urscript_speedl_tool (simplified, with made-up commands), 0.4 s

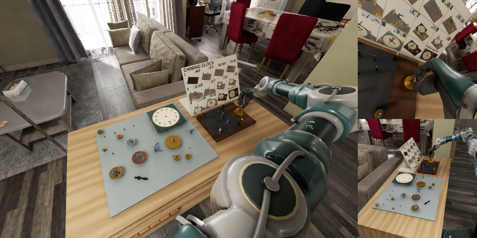R 381 561 628, 0 100 -6, -17 6 98, 7, tips 15 35 124, 24 57 126, 6 57 125, -10 43 56, -22 42 51. Base. Head -49 47. Camera 649, 0 74 68, 100 0 0

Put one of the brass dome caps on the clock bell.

speedl(in_tool([-0.002, 0.000, 0.015, 0.00, 0.00, 0.00]), a=5)
rq_move(255)
set_thumb([0.000, 0.000, 0.000])
set_index([0.000, 0.000, 0.000])
set_middle([0.000, 0.000, 0.000])
set_ring([0.000, 0.000, 0.000])
set_little([0.000, 0.000, 0.000])
set_base([0.000, 0.000, 0.000])
set_head([0.00, 0.00])
